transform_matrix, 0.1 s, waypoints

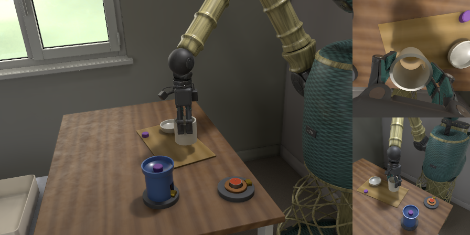R 636 -104 947, 0 -1 -100, -23 -97 1, 79. Camera 860 928 1451, -17 -90 -41, -97 21 -7
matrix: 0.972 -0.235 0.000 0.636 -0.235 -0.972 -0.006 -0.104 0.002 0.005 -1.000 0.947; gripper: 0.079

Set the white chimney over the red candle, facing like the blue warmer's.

matrix: 0.704 -0.710 0.003 0.609 -0.710 -0.704 -0.009 -0.016 0.009 0.005 -1.000 0.967; gripper: 0.077
